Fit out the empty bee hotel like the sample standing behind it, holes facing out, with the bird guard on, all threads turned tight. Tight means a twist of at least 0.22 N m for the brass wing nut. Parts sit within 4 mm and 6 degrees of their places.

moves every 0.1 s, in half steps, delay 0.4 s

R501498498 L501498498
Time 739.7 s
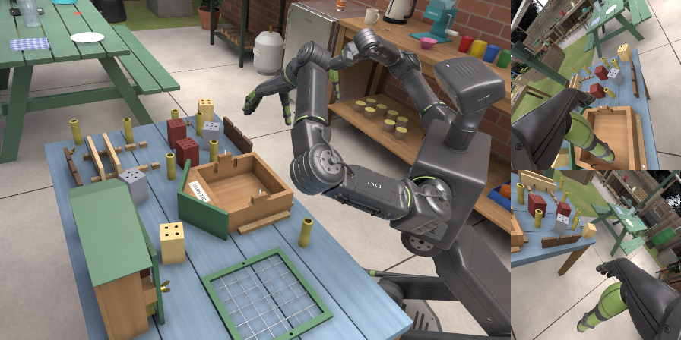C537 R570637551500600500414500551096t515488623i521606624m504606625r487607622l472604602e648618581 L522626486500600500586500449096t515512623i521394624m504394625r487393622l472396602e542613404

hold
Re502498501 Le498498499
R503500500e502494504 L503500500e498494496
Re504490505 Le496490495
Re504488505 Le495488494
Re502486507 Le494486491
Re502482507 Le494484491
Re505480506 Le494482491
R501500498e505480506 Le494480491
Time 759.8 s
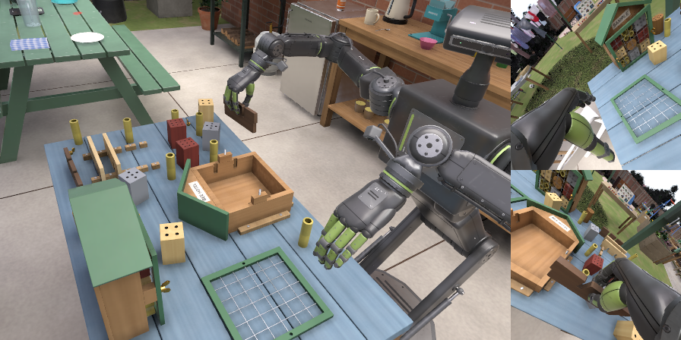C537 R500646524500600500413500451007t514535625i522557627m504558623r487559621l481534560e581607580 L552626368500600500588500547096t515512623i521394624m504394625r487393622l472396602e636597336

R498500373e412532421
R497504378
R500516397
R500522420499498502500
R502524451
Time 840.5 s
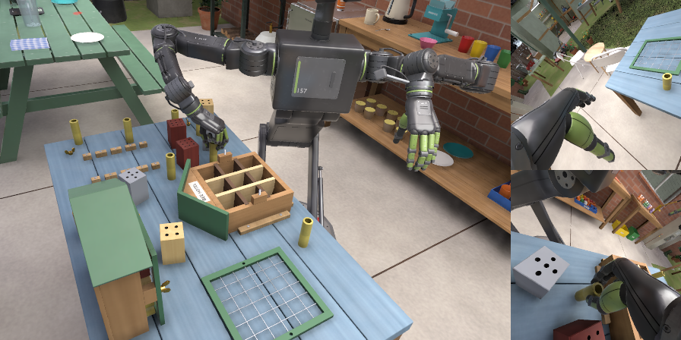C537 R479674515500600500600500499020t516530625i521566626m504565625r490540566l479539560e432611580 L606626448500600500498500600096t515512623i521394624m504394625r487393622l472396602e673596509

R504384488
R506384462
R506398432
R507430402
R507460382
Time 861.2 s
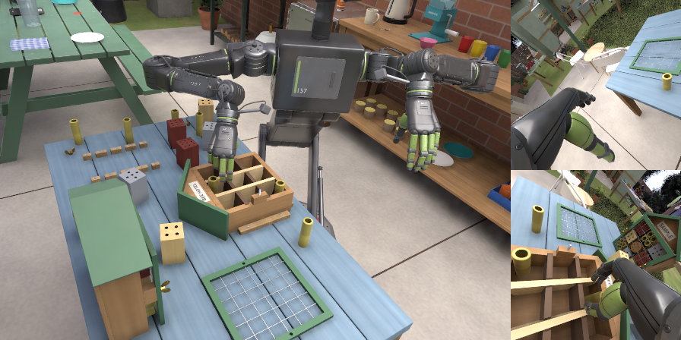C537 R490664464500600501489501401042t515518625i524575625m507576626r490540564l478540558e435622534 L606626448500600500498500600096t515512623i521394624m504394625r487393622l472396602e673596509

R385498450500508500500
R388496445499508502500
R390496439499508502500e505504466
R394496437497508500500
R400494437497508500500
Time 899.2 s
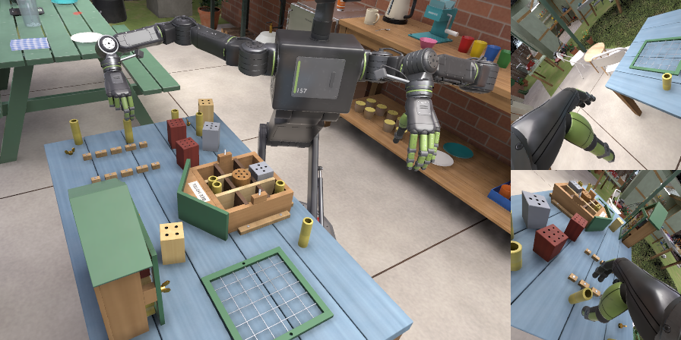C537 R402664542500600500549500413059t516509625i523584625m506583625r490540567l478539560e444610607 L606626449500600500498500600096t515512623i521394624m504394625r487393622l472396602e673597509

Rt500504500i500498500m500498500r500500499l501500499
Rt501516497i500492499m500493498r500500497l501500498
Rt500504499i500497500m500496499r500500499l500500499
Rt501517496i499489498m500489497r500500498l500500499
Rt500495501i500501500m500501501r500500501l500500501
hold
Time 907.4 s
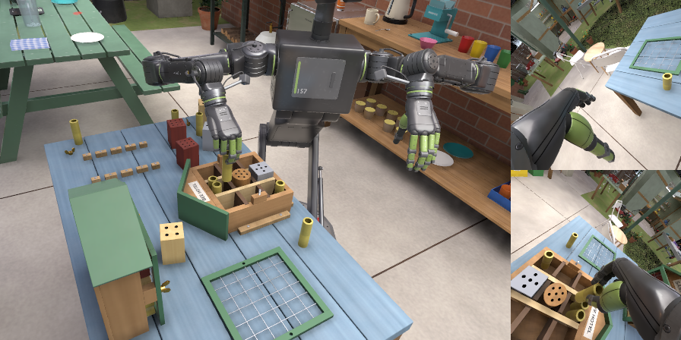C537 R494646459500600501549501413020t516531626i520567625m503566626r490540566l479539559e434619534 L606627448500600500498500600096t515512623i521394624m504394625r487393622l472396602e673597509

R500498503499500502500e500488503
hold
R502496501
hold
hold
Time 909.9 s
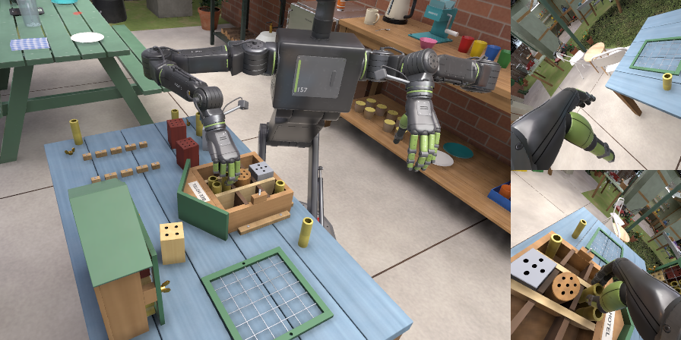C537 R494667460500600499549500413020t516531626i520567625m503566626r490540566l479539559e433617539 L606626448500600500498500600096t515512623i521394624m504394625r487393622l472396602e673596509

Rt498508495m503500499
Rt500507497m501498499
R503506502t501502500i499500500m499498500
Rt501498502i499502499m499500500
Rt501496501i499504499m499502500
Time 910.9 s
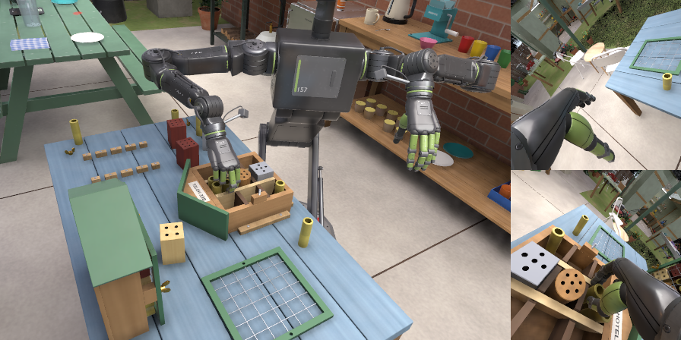C537 R494672460500600497548498412024t514528624i521566624m506569625r490540566l479539559e433618539 L606626448500600500498500600096t515512623i521394624m504394625r487393622l472396602e673596509

R502500501502500501500i502508501m501497500
Ri502508501m500495500
Rm500495500
R503496500
R502474501m500498500
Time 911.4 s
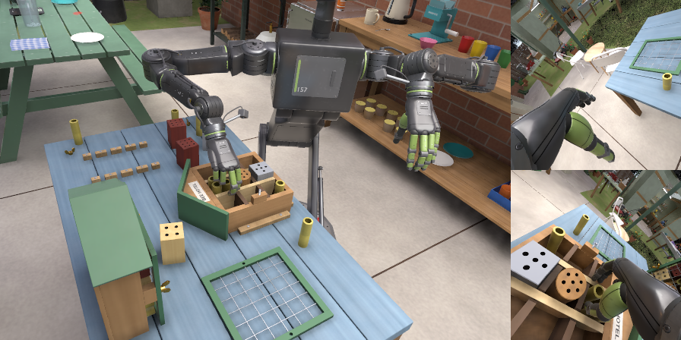C537 R494672460500600498548498413045t515518624i523575625m506581626r490540566l479539559e433618539 L606626448500600500498500600096t515512623i521394624m504394625r487393622l472396602e673596509

R494452505500502500500
R455454526500512500500i500498500
R415474549500524500500i499493500
R394488560500530500500e484482611
R390496562501530498500i499496500e493488612
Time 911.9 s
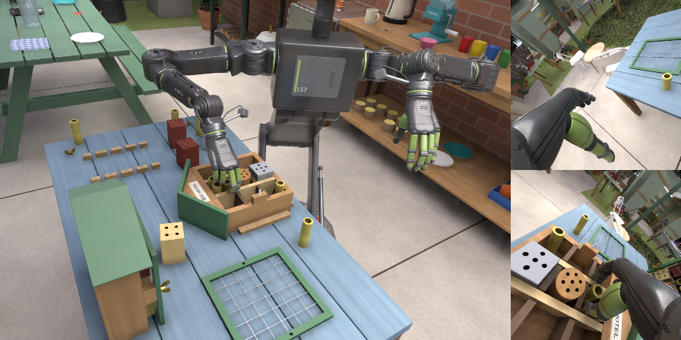C537 R494670460500600498548499413045t515518624i525581626m506576626r490540566l479539559e433618539 L606626448500600500498500600096t515512623i521394624m504394625r487393622l472396602e673596509

R388498561501530498500e501490608
R390496559502530501500e509492604
R392498556502530501500e515488589
R391500558502530501500e519490587
R391498561500530500500
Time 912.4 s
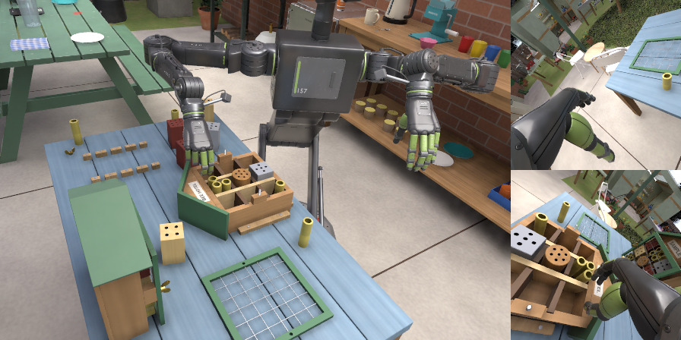C537 R473664472500600498530499404042t515518624i524576626m506575626r490540566l479539559e429613562 L606627449500600500498500600096t515512623i521394624m504394625r487393622l472396602e673597509

R390498562500530500500
R390498559500532500500
R392498559502530501500e520498543
R392498559502530501500e518502536
R391498558500530500500e515500529
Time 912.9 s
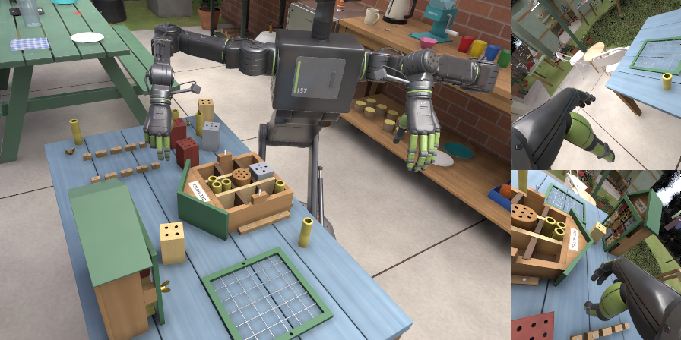C537 R443664487500600499502499400042t515518624i524576626m506575626r490540566l479539559e434611587 L606626448500600500498500600096t515512623i521394624m504394625r487393622l472396602e673596509

R391498558500530500500e511502521
R392498559502532501500e508502513
R392496559502532501500e504506508
R391496561500530500500e500502500
R391498558499530502500e494502491
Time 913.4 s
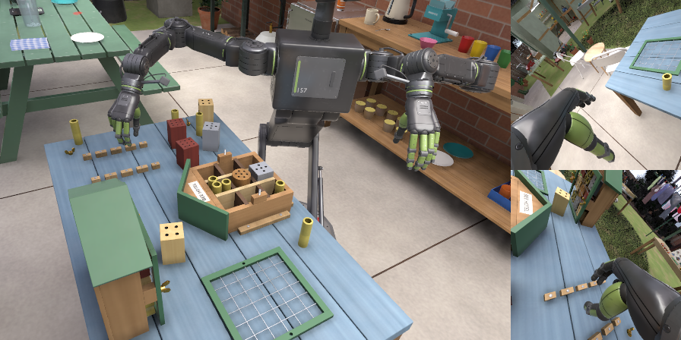C537 R413664503500600499473499404042t515518624i524576626m506575626r490540566l479539559e439610599 L606626448500600500498500600096t515512623i521394624m504394625r487393622l472396602e673596509

R392498556500530503500e492508487
R395496556502530501500
R400498552500528500500
R424498540500522500500
R448496529500516503500
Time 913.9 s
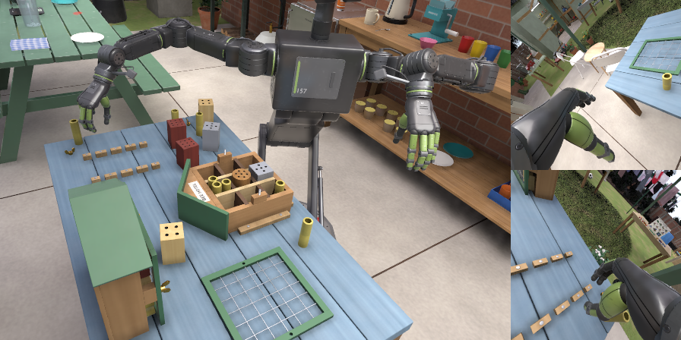C537 R383664520500600499447500415042t515518624i524576626m506575626r490540566l479539559e440611600 L606627449500600500498500600096t515512623i521394624m504394625r487393622l472396602e673597509

R472496514500508503500
R488498506502504501500
R497498500
hold
hold
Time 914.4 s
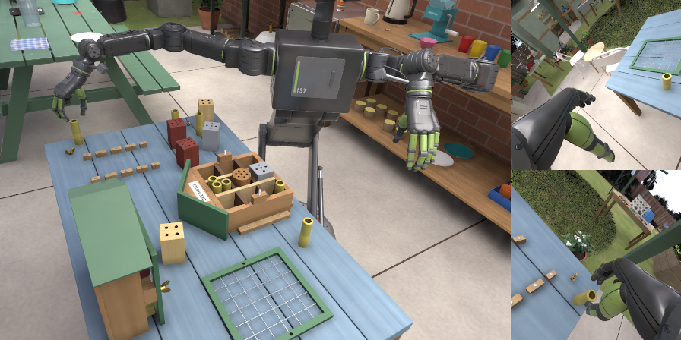C537 R360664532500600499429500429042t515518624i524576626m506575626r490540566l479539559e437613594 L606626449500600500498500600096t515512623i521394624m504394625r487393622l472396602e673596509

hold
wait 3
R504496498
hold
hold
R502498501
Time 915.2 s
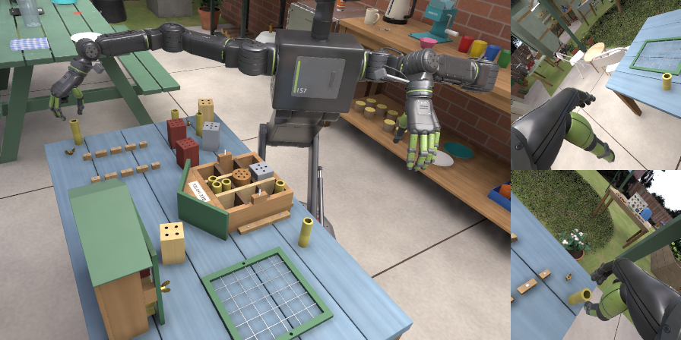C537 R358664533500600500428500430042t515518624i524576626m506575626r490540566l479539559e436613593 L606626449500600500498500600096t515512623i521394624m504394625r487393622l472396602e673596509

R502502501i500499500m500499500
R507518500t501507499i500496499m500496499r500500499
R511534498t500503500i500497500m500498500r500501500
R508538499t501509499i500495499m500495499r500500499l500500499
R504534501t500499500i500500501m500501500r500500501l501500500
R503520500i500501500m500501500
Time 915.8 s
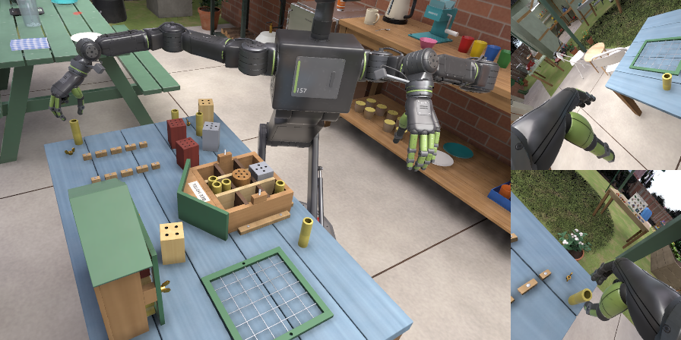C537 R358664533500600500428500430042t515518624i524576626m506575626r490540566l479539559e436613593 L606626449500600500498500600096t515512623i521394624m504394625r487393622l472396602e673596509

R503506500l500500501
hold
hold
hold
Rt501511500i497493500m498493500
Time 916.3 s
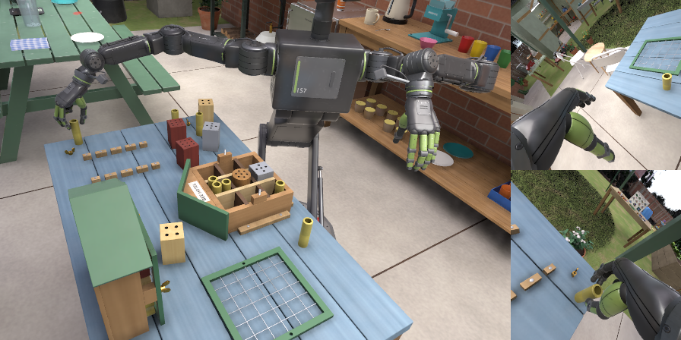C537 R359673533500600500428500430034t516523624i524572626m506572625r490540566l479539559e436615593 L606626449500600500498500600096t515512623i521394624m504394625r487393622l472396602e673596509

hold
Ri498494500
Rt500505500
Rt500506500m500497500
Rt500509500i500498500m500495500
Rt500511499m500494499
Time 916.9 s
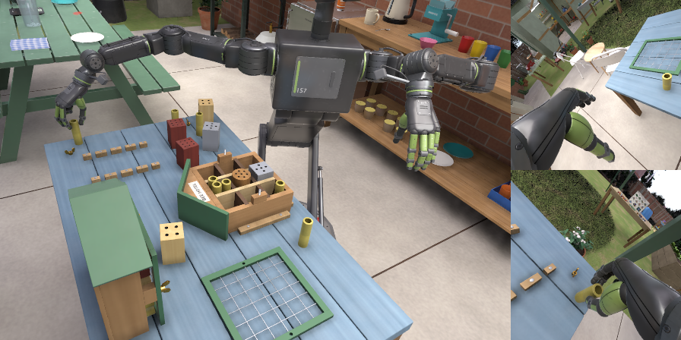C537 R359674533500600500428500430025t516528624i521568625m505568625r490540567l478539560e436615593 L606626449500600500498500600096t515512623i521394624m504394625r487393622l472396602e673596509

Rt500512498i500496500m500492498
Rt499512496i500495499m500491496
Rt498506497i500494498m501490495
hold
hold
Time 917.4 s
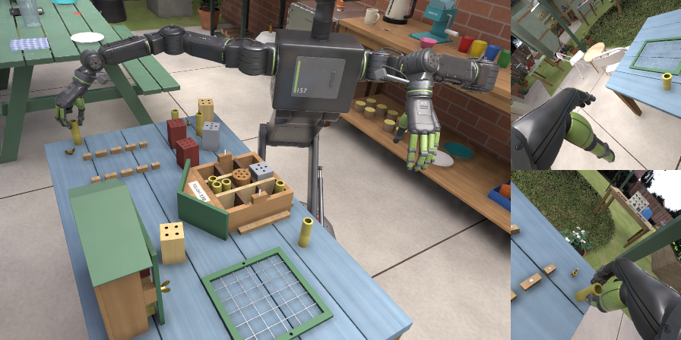C537 R359673533500600500428500430020t517532626i521567626m504568627r490540567l478539560e436615593 L606626449500600500498500600096t515512623i521394624m504394625r487393622l472396602e673596509

R503472500
R503440500
R508406499
R516386495500498500500
R539386485500494500500
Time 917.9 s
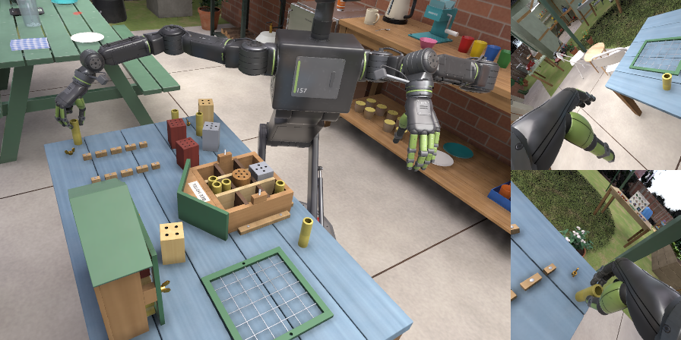C537 R359673533500600500428500430020t516529625i521564625m504565625r490540567l478539560e436615593 L606626449500600500498500600096t515512623i521394624m504394625r487393622l472396602e673596509

R563402473500490500500
R589432462500488500500
R605460454500486500500
R613482450498486499500
R615494447498484499500
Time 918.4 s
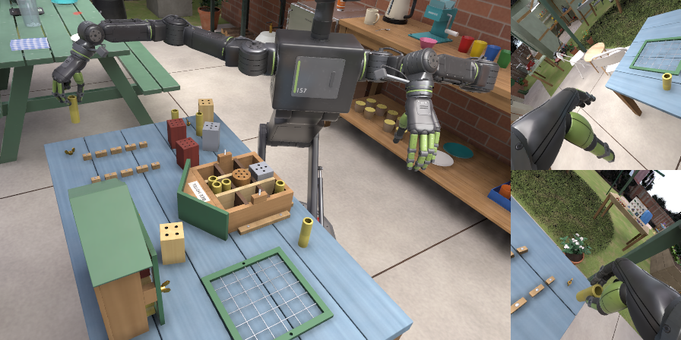C537 R365648530500600500430500428020t516529625i521564625m504565624r490540567l478539560e438608596 L606626449500600500498500600096t515512623i521394624m504394625r487393622l472396602e673596509

R617500448498484499500
R618500447501484498500
R617500448501484498500e498496496
R618500447501484498500e491502488
R615498447498484499500
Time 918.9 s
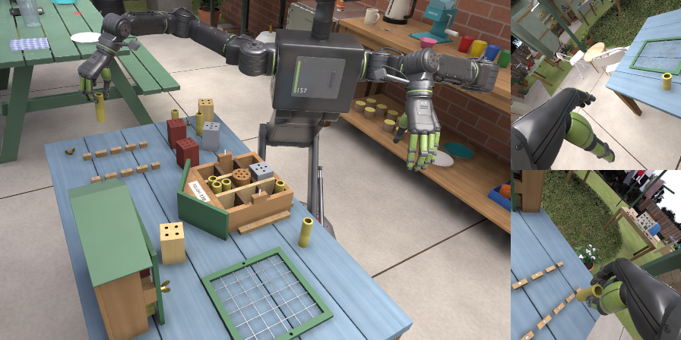C537 R393640518499600500440499420020t516529625i521564625m504565624r490540567l478539560e443602603 L606626449500600500498500600096t515512623i521394624m504394625r487393622l472396602e673596509

R614498449498484499500
R616498450500484500500
R619498449501484498500
R617498448501484498500e466512429
R617500448500484500500
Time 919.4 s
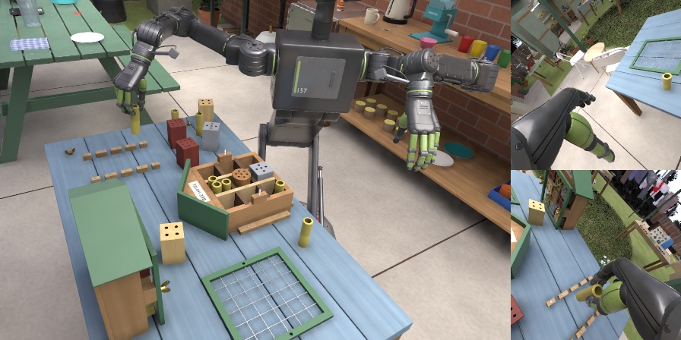C537 R421640505499600500451499413020t516529625i521564625m504565624r490540567l478539560e442601601 L606626449500600500498500600096t515512623i521394624m504394625r487393622l472396602e673596509

R616498450498484499500
R616498450500484497500
R617498448500484500500
R617500448500484500500
R617500448500484500500
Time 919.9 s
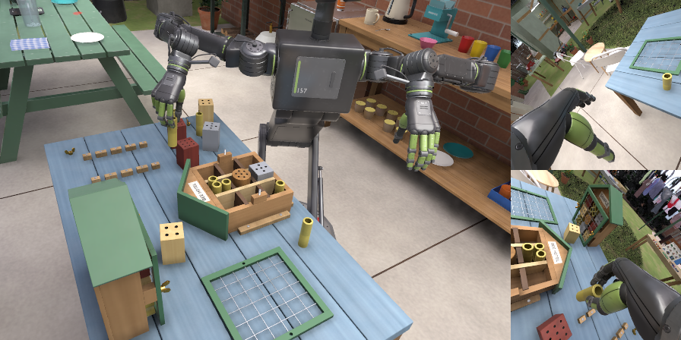C537 R452641491499600500464500407020t516529625i521564625m504565624r490540567l478539560e434602585 L606626448500600500498500600096t515512623i521394624m504394625r487393622l472396602e673596509

R616498450500484500500e536558334
R617496451500484500500e554544343
R619498452500484500500e569528356
R619500452500484500500
R615500454500484500500e574498396
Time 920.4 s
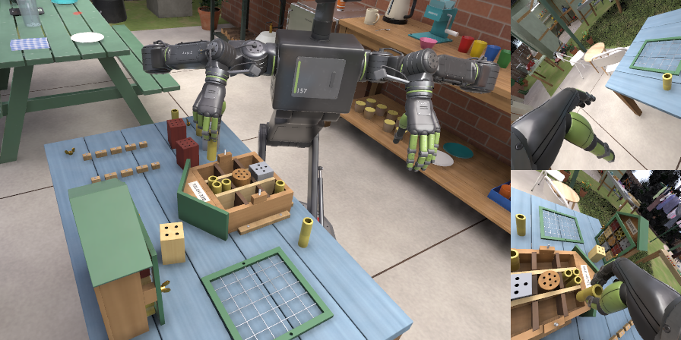C537 R486641475500600500480500402020t516529625i521564625m504565624r490540567l478539560e431616546 L606626448500600500498500600096t515512623i521394624m504394625r487393622l472396602e673596509

R600506461500486500500e569492419
R577508468500490500500e554502443
R551512479498494499500e539506465
R531514489498496499500
R515512496
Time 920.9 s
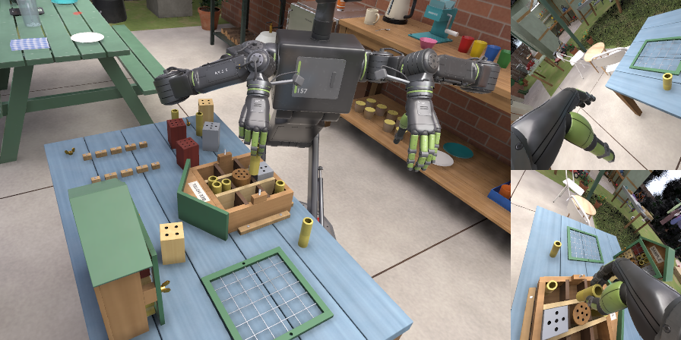C537 R516641462499600500494500400020t516529625i521564625m504565624r490540567l478539560e449623510 L606626448500600500498500600096t515512623i521394624m504394625r487393622l472396602e673596509

R506510499500498500500
R500504500
R499502502
R500502503
hold
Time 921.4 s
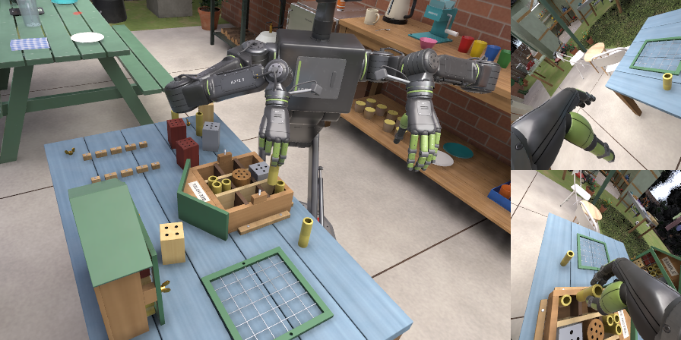C537 R527645457499600500498500400020t516529625i521564625m504565624r490540567l478539560e458623500 L606626448500600500498500600096t515512623i521394624m504394625r487393622l472396602e673596509

hold
R499498502
hold
hold
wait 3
R496498505
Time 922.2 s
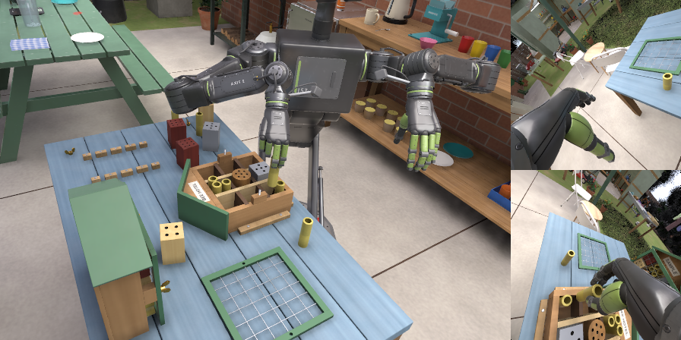C537 R527646457499600500499500400020t516529625i521564625m504565624r490540567l478539560e458624501 L606626448500600500498500600096t515512623i521394624m504394625r487393622l472396602e673596509

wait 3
R497508508504500498500
R492518511506500495500
R497528510506500495500
R504532508
R506532505
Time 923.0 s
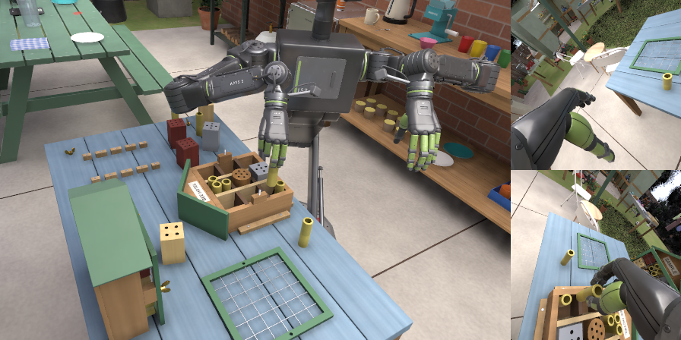C537 R526646457500600500499500400020t516529625i521564625m504565624r490540567l478539560e458624501 L606626448500600500498500600096t515512623i521394624m504394625r487393622l472396602e673596509

R503524502
R499514502
hold
hold
hold
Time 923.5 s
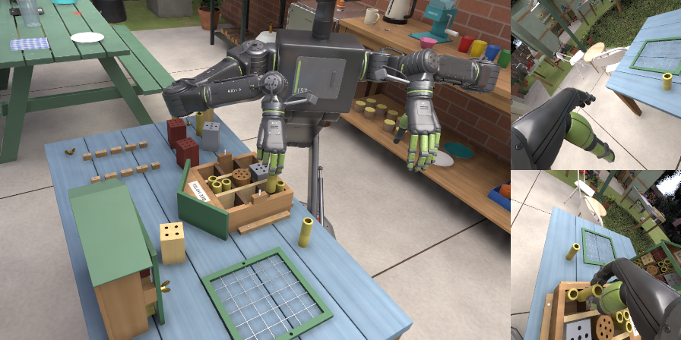C537 R527654459502600504499504400020t516529625i521564625m504565624r490540567l478539560e456628503 L606626448500600500498500600096t515512623i521394624m504394625r487393622l472396602e673596509

R501516498
R501538496
R499552494
R498554496
R498548499
R499538502
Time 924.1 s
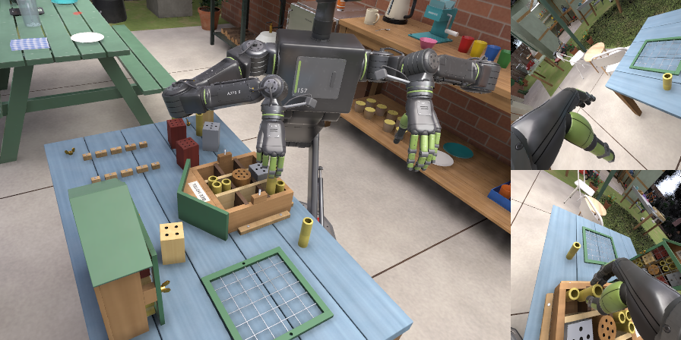C537 R526657459502600504499504400020t516529625i521564625m504565624r490540567l478539560e456630504 L606626448500600500498500600096t515512623i521394624m504394625r487393622l472396602e673596509

R500522503
hold
Rt499507499i499504502m499502502
Rt499510498i499507502m499504503
Rt499509498i499506502m499503502
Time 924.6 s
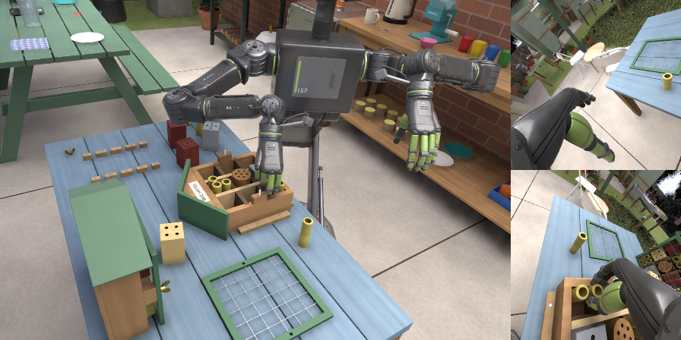C537 R526670458502600504499504400020t516529625i521564625m504565624r490540567l478539560e455636507 L606626448500600500498500600096t515512623i521394624m504394625r487393622l472396602e673596509

Rt500502499i500500499m500500499
Rt500497500
Rt500495500i501500499m501501499
Rt500495500i500503500m500504500
hold
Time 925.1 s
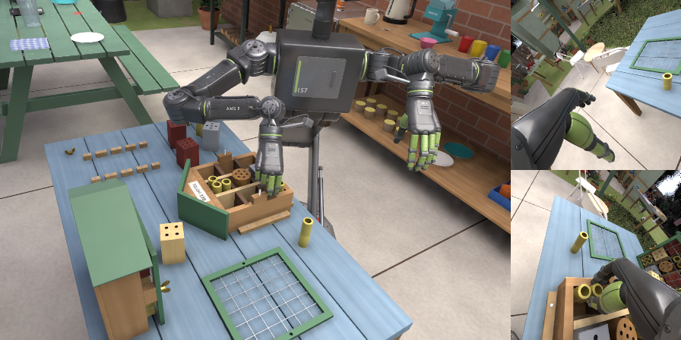C537 R527671458502600504499504400021t515531625i520567626m503567626r490540567l478539560e455637507 L607626449500600500498500600096t515512623i521394624m504394625r487393622l472396602e673596509

hold
Ri500503500m500504500
Ri501503500m500504500
Ri501504500m499505500
R496496502
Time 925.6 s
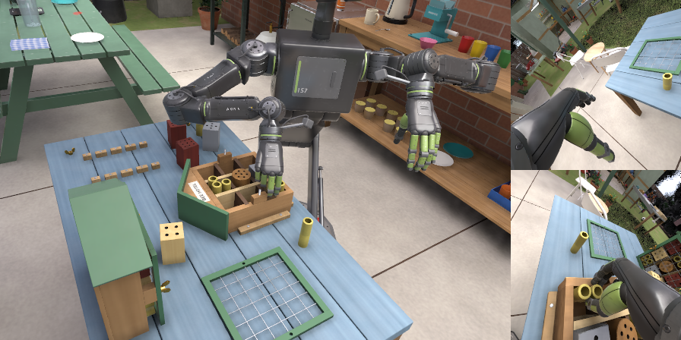C537 R527671458502600504499504400027t515525625i521566625m504567624r490540567l478539560e455637507 L606626448500600500498500600096t515512623i521394624m504394625r487393622l472396602e673596509

R496472502500502500500
R490444503
R463428512500508500500i500497500m499503501e477456507
R429432524499516502500t500498500m501498501e455456533
R402456533499522502500t500499500i501499501m502497501e436466564
R385482539500524500500i502501501
R379496541500524500500m502499500
